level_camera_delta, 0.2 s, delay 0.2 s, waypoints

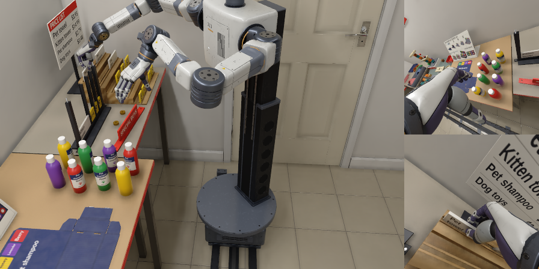R -628 901 1770, -1 100 0, -100 -1 9, 2, tips 15 37 124, 23 54 126, 7 54 125, -10 40 60, -21 38 55. L -267 707 1180, 0 100 0, 86 0 52, 96, tips 15 12 123, 21 -106 124, 4 -106 125, -13 -107 122, -28 -104 102. Base. Camera 1855, -1 61 79, 100 2 0

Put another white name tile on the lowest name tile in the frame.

R500440470501500499498t503522491i497488495m499490495r500500500l501500500 L500500501 B500500500
